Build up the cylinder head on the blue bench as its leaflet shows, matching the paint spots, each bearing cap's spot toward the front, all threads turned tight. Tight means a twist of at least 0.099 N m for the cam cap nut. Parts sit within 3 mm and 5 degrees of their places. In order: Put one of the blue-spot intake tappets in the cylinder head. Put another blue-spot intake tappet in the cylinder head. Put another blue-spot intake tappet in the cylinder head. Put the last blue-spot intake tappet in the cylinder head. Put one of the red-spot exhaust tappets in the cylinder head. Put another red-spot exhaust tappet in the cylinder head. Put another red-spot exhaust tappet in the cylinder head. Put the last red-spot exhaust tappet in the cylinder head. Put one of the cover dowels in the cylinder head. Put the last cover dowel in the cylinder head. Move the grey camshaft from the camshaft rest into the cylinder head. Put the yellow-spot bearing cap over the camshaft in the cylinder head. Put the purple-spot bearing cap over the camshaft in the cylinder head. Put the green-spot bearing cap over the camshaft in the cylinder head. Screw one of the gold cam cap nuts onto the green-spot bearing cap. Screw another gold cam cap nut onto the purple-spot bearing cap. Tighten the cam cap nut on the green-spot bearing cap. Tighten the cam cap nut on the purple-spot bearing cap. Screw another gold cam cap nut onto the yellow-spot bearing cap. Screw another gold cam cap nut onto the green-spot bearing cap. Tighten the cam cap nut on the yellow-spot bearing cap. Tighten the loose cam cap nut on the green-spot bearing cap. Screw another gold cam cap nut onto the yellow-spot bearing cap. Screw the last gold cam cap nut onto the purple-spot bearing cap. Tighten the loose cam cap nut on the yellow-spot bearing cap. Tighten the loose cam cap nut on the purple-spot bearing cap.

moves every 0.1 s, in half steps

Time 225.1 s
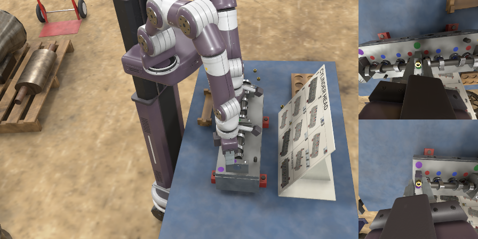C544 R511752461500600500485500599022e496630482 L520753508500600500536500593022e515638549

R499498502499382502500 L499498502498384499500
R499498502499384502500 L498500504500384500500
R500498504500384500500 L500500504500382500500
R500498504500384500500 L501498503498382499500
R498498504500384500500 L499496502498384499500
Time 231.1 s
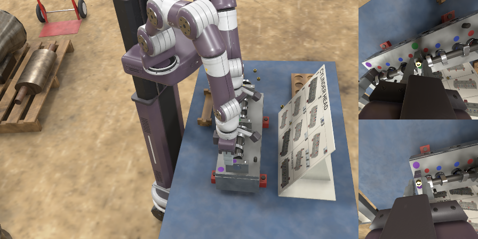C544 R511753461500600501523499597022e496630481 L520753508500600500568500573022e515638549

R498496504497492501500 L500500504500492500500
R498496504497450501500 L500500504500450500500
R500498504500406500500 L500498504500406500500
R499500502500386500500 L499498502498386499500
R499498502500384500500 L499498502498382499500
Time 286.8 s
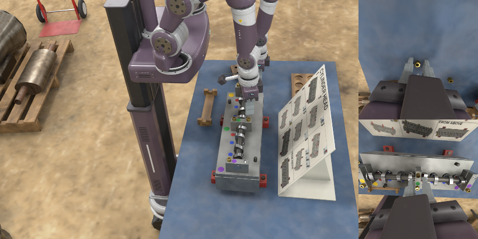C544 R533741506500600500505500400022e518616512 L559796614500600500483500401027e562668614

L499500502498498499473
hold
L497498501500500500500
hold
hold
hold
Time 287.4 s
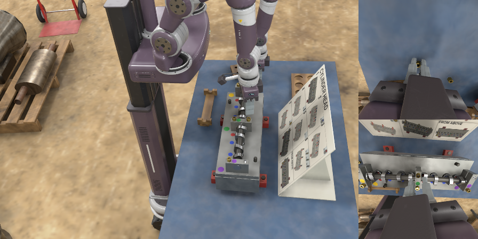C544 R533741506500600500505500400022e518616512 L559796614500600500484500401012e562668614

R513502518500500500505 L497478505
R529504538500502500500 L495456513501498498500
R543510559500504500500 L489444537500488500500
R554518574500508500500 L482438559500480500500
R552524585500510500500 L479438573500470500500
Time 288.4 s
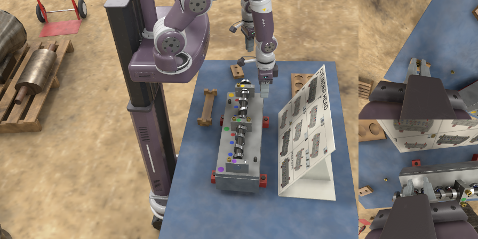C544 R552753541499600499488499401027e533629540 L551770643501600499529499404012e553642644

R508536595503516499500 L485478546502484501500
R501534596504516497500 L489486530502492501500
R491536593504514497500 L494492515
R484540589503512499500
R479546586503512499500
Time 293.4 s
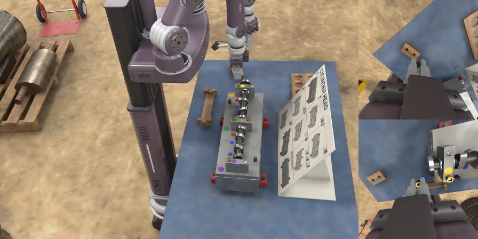C544 R530756573500600500481500402012e522630568 L547755627500600501560501420012e547627626

L496494482
hold
hold
hold
hold
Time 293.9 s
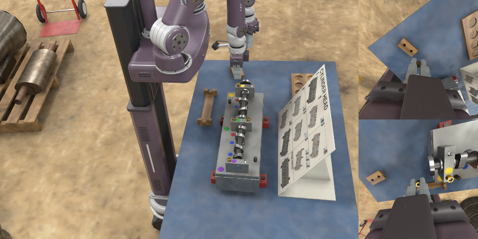C544 R530757574500600500481500402012e522630568 L547754625500600500563500422012e546627625

L498498495
R496498498
R496498498
hold
hold
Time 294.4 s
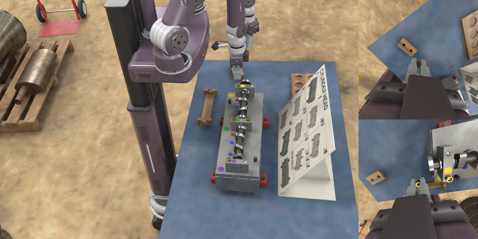C544 R530756573500600500481500402012e522630568 L547754624500600500563500422012e546627624

hold
R521490495500492500500
R545478492500480500500
R555464482500466500500
R555452466500454500500
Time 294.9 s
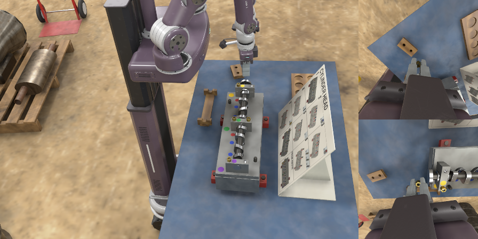C544 R540751571500600500501500400012e524627563 L547754625500600500563500422012e546627624

R536452440498446499500
R516460418498442499500
R502474403498444499500
R492486396498448499500 L497496494
R486492395498454499500 L496490478500496500500
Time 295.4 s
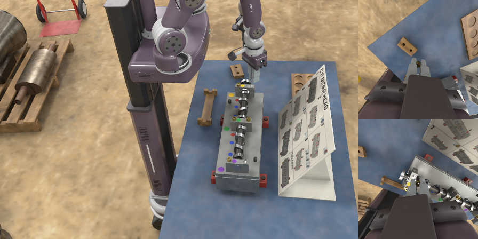C544 R544743550500600501546501411012e524619545 L547754624500600500563500422012e546627624

R482494393497458501500 L494482456500490500500
R478496393497458501500 L492474430500478500500
R476500392497458501500 L491470411500462500500
R475500394497458501500 L490472404498450499500
R476500397498460499500 L493474403497444501500
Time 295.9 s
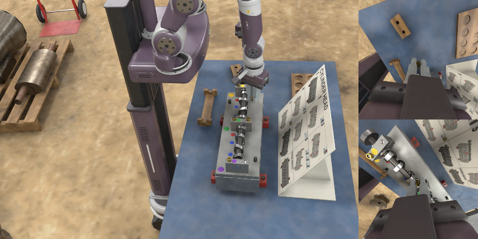C544 R538742518500600501580501440012e523617524 L545748602501600501585500447012e539621606

R477500402498464499500 L496476405497440501500
R477500406496466500500 L498478406497440501500
R476500405496464500500 L496484405499438502500
R473498402497460501500 L496486401500436500500
R472498399497458501500 L498490397501440498500
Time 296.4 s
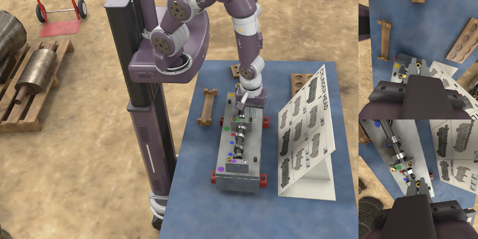C544 R533742492500600501596500472012e517618504 L543744576500600501600500502012e533618587

R470498398497456501500 L495494398501444498500
R470500398497450501500 L490502408498456499500
R471502401497444501500 L492506421498470499500
R473508411497448501500 L496510444498484499500
R475512423497456501500 L498514465497494501500
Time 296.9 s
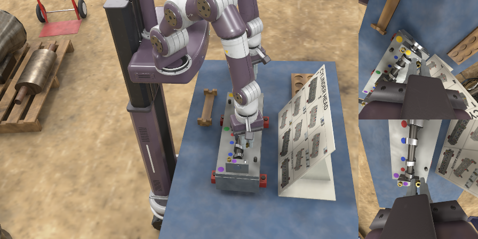C544 R525744465500600501598500518012e509621487 L542746554500600501595500532012e526623575

R482516445497468501500 L500510484497498501500
R488516467497480501500
R495510484497490501500 L499498502
hold
hold
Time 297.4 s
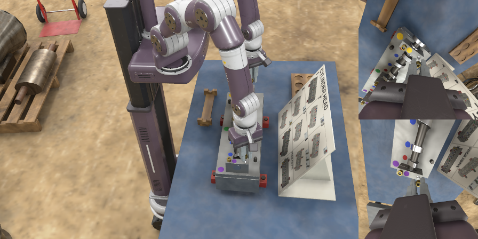C544 R524747458500600500595500531012e507626481 L542747552500600500595500533012e526624574

R496498503
hold
L498500504
L499500506
L498498508
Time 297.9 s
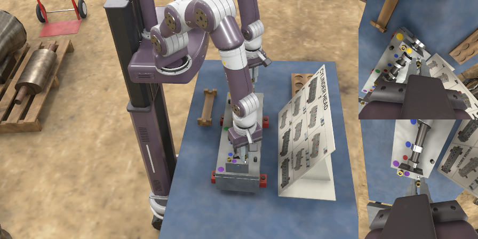C544 R523747458500600500595500531012e507626481 L542747553500600500595500533012e527624574

hold
hold
hold
R499498502
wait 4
R500498504
R498498508
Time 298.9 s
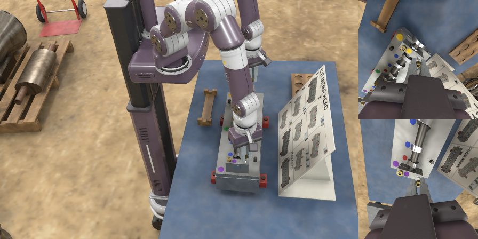C544 R524747458500600500595500531012e507626481 L542747553500600500595500533012e527624574

R498496508
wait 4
R499498502
hold
hold
L499500502
R497502501 L499504502
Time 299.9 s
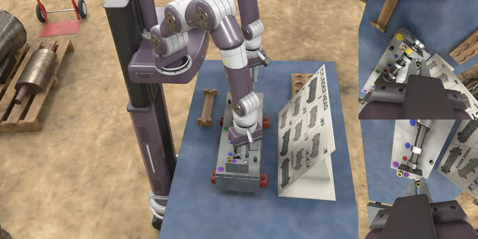C544 R524747458500600500595500531012e507625482 L542747553500600500595500533012e527624574

R497508501 L499508502
R499510502 L499508502
R499508502 L498510504
R497506501 L498510504
R497508501 L499510502
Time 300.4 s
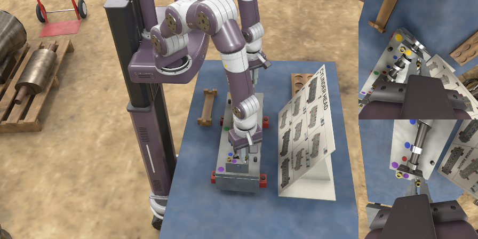C544 R524750458500600500595500531012e508628480 L542750553500600500595500533012e528626572

R499508502 L499508502
R499508502 L499508502
R498508504 L498508504
R499498502 L499498502
hold
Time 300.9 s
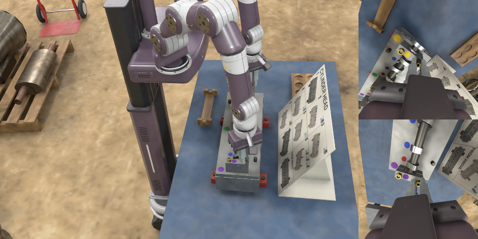C544 R524751458500600500595500531012e509629480 L542752553500600500594500533012e528628572

hold
hold
hold
hold
R498498504e504498493 L499498502e506496494
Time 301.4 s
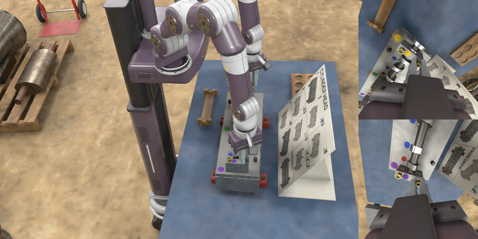C544 R524751458500600500595500531012e509629480 L542752553500600500595500533012e528628572

R498494504 L499494502
R499490502 L498490504
R498488504 L497488505
R498484504 L498486504
R496488503 L498488504
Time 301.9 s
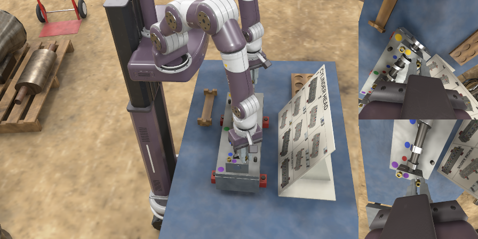C544 R524749458500600500595500531012e509626480 L542749553500600500595500533012e528625572

L499492502
R499496502
hold
hold
hold
hold
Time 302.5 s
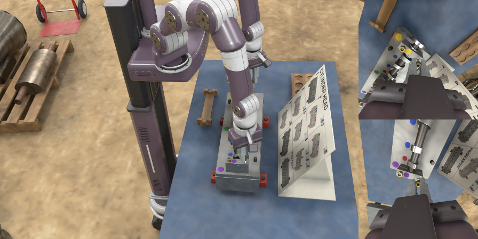C544 R523748458500600500595500531012e508626480 L542749553500600500595500533012e528625572

hold
hold
R499500502 L498500504
R499504502 L496506503
R498508504 L495508504
R498508504 L497508505
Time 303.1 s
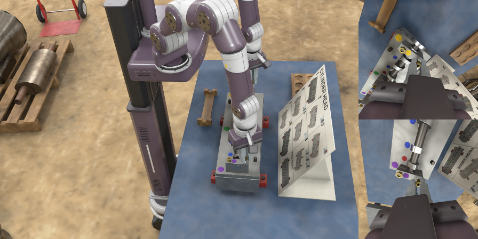C544 R524750458500600500595500531012e509627480 L542750553500600500595500533012e528626572

R498508504 L498510504
R498510504 L499510502
R498510504 L498510504
L498506504
hold
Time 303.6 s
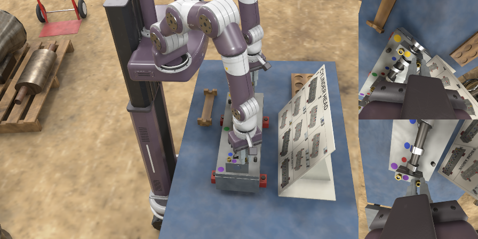C544 R523752458500600500595500531012e509629479 L542752553500600500594500533012e529628571

R499502502
hold
R499498502 L499498502
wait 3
R499498502500508500500 L499500502500508500500
R499500502500550500500 L498500504500550500500
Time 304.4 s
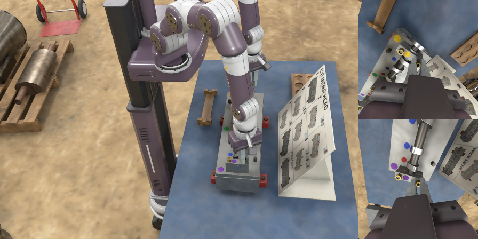C544 R523752458500600500596500529012e509629479 L542752553500600500595500530012e529628571

R499502502499594497500 L496502503500594500500
R499502502499612497500 L496504503500612500500
R499502502500618500500 L496504503500616500500
R499502502500618500500 L496504503500618500500
R499502502501618498500 L496504503502618501500
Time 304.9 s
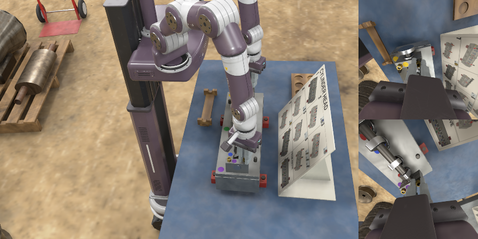C544 R523752458500600500575500434012e509629479 L542752553501600500576499435012e529628571

R499502502501618498500 L495504504502616501500
R499502502500618500500 L495504504501618503500
R499502502500618500500 L495504504502618501500
R499502502501618498500 L495504504502618501500
R499502502501618498500 L495504504502616501500
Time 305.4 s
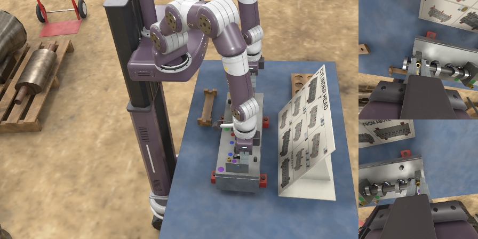C544 R523752458500600500473500404012e509629479 L542752553501600500474500404012e529628571

R499502502500618500500 L495504504502616501500
R499502502500618500500 L495504504502618501500
R500502500500616500500 L495504504502618501500
R500502500500616500500 L495504504502616501500
R500502500499618497500 L495504504502616501500
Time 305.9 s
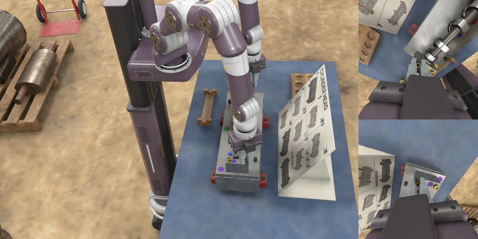C544 R523752458499600500402499482012e509629479 L542752553500600499402500481012e529628571

R499502502499618497500 L495504504502618501500
R499502502498618499500 L497504505502618501500
R499502502500618500500 L497504505500616500500
R499502502500618500500 L497504505500616500500
R499502502498618499500 L497504505501618498500
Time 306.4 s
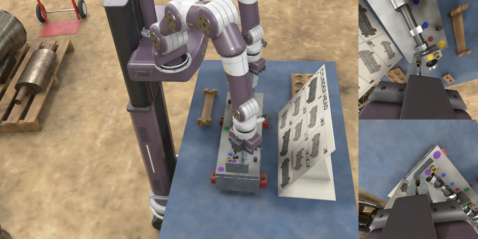C544 R523752458500600500442500581012e509630479 L542753553500600500440500580012e529628571

R499502502498614499500 L497504505501614498500
R499502502500594500500 L497502505502592501500
R499502502500568500500 L497502505502568501500
R499502502498544499500 L497502505500544500500
R499502502500526500510 L498502504500526500510
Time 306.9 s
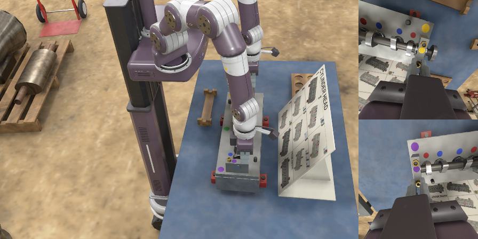C544 R523752458500600500515500599012e509629479 L542753553500600500514500599012e529628571

R499502502500512500500 L498502504502514501500
R499500502 L498502504500504500500
hold
R498496504500492500500 L498498504500490500500
R498498504500450500500 L496498503500450500500
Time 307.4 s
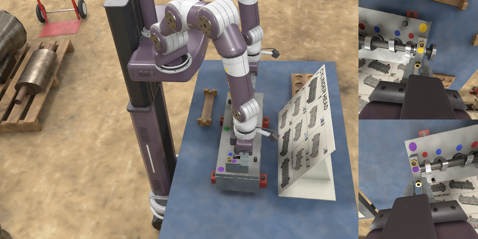C544 R524753458500600500518500598022e509630479 L542753553500600500517500599022e529629571

R499498502500406500500 L497498501500406500500
R499498502500388500500 L499498502500388500500
R499498502500384500500 L499500502500384500500
R499498502500382500500e504498493 L498500504500382500500e500502500
R496496503500384500500 L498498504500382500500
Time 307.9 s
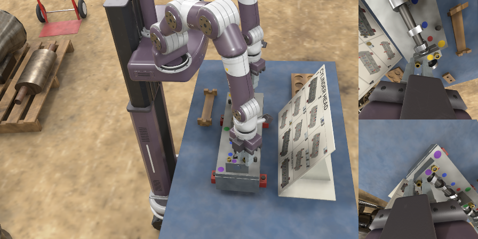C544 R524752458500600500425500566022e510630479 L542753553500600500425500566022e529629571

R496498503500384500500 L499498502500384500500
R498498504500384500500 L498498504500384500500
R499498502500384500500 L498498504500384500500
R499498502500382500500 L498498504500384500500
R498498504500382500500 L499498502500382500500
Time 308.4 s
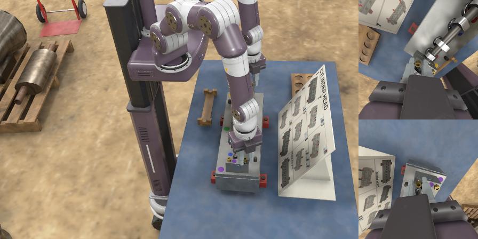C544 R524752458500600500408500462022e509629479 L542753554500600500408500461022e529628571

R498496504500384500500 L497498501500382500500
R499496502500384500500 L496498503500384500500
R499498502500384500500 L498498504500384500500
R499498502497384501500 L499498502500384500500
R499498502497382501500 L499498502500384500500
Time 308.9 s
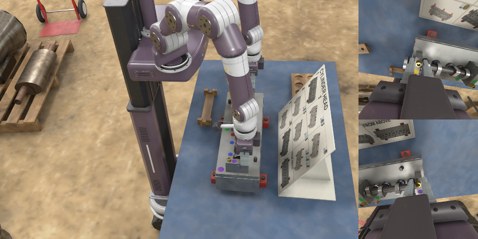C544 R524752458500600500494500400022e509629479 L542753553500600500495500400022e529628571

R498498504500382500500 L499498502498384499500
R496498503500384500500 L499498502498382499500
R496496503500384500500 L498498504500382500500
R498496504500384500500 L498498504500384500500
R499498502500384500500 L499498502500384500500
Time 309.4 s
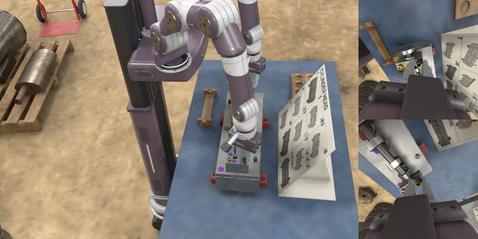C544 R524752458500600500587500451022e509629479 L542752553500600500588500452022e528628572

R499498502497386501500 L499498502500386500500
R498498504498400499500 L498500504501400498500
R498498504500420500484 L498500504501420498484
R497498501500454500500 L497498501498454499500
hold
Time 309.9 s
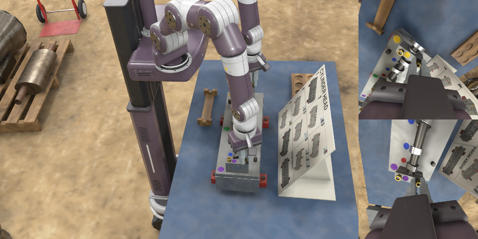C544 R523752458500600500595500531012e509629479 L542753553500600500595500532012e528628572

hold
hold
hold
R500496500498550499500 L496498503500550500500
R500498500498600499500 L496498503500600500500
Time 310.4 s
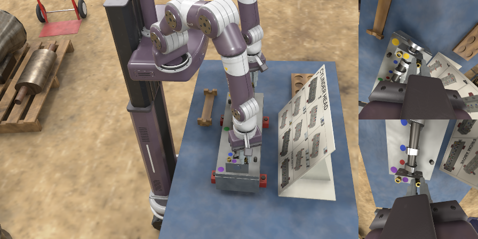C544 R523752458500600500600500506012e509629479 L542753553500600500600500507012e528628572

R500498500500618500500 L496498503500616500500
R500498500500620500500 L496498503500618500500
R500498500498618499500 L496498503502620501500
R500498500498618499500 L495498502502620501500
R500498500499620497500 L495498502500620500500
